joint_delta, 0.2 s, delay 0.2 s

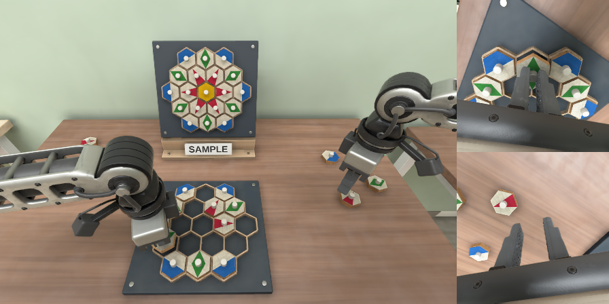R joints 97 68 -109 116 -92 78 8, 383 -293 101, 0 0 -100, -64 76 1, 29. L joints 68 38 -86 124 -110 92 9, 323 105 61, 0 0 -100, 97 23 0, 10. Torso joints 386. Base. Camera 121 -8 482, 71 -7 -70, -9 -100 0

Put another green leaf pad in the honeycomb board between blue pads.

R500498500500499500502500 L495499496497493496499490 B500500500
